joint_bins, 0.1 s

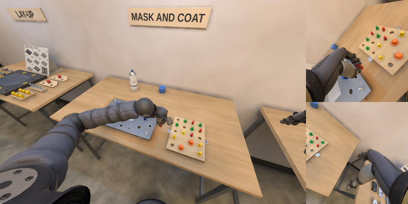R joints 94 86 -74 123 -101 77 -142, 460 -370 278, 0 0 -100, 100 0 0, 96, tips 15 -12 123, 21 106 124, 4 106 125, -13 107 122, -28 104 102. L joints 54 40 -61 123 40 -83 51, 491 95 118, 0 -1 -100, -94 33 -1, 4, tips 15 -37 124, 24 -56 125, 6 -56 125, -9 -40 59, -21 -40 54. Torso joints 734. Base. Head 18 41. Camera 130 26 594, 72 23 -66, 31 -95 0

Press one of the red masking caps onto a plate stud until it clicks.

128 128 128 128 128 128 128 255 128 128 128 128 128 128 128 128 128 128 128 128 128 128 128 123 138 132 137 127 123 138 0 128 128 128 128 128 128 128 128 128 128 127 127 128 127 127 128 128 128 128 128 128
